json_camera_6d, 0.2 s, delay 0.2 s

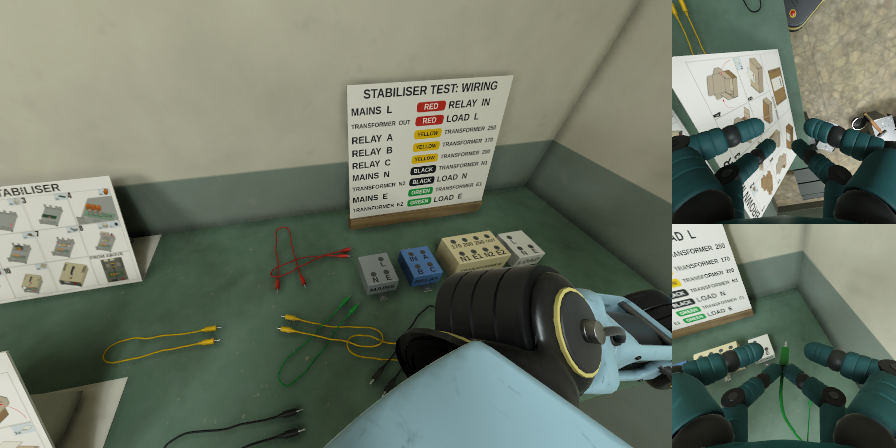R 636 -71 425, 13 -7 99, 99 10 -12, 33, tips 19 -24 109, 19 24 109, -19 7 128, -19 -10 130. L -524 239 178, 0 73 69, -3 69 -73, 32, tips 19 24 109, 19 -24 109, -19 -17 131, -19 16 131. Base. Head -46 44. Camera 627, 0 -72 -69
{"right": {"position": [0.636, -0.071, 0.425], "rotation": [0.091, -0.992, -0.084, 0.987, 0.101, -0.124], "gripper": 0.033, "thumb": [0.019, -0.024, 0.109], "index": [0.019, 0.024, 0.109], "middle": [-0.019, 0.007, 0.128], "ring": [-0.019, -0.010, 0.130]}, "left": {"position": [-0.524, 0.239, 0.178], "rotation": [0.999, 0.022, -0.025, -0.033, 0.687, -0.726], "gripper": 0.032, "thumb": [0.019, 0.024, 0.109], "index": [0.019, -0.024, 0.109], "middle": [-0.019, -0.017, 0.131], "ring": [-0.019, 0.016, 0.131]}, "base": [0.000, 0.000, 0.000], "head": [-0.799, 0.760]}

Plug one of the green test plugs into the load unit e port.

{"right": {"position": [0.562, -0.036, 0.500], "rotation": [-0.386, -0.877, 0.286, 0.899, -0.288, 0.329], "gripper": 0.033, "thumb": [0.019, -0.024, 0.109], "index": [0.019, 0.024, 0.109], "middle": [-0.019, -0.007, 0.121], "ring": [-0.019, 0.002, 0.125]}, "left": {"position": [-0.524, 0.239, 0.178], "rotation": [0.999, 0.021, -0.026, -0.033, 0.687, -0.726], "gripper": 0.032, "thumb": [0.019, 0.024, 0.109], "index": [0.019, -0.024, 0.109], "middle": [-0.019, -0.016, 0.131], "ring": [-0.019, 0.016, 0.131]}, "base": [0.000, 0.000, 0.000], "head": [-0.797, 0.760]}
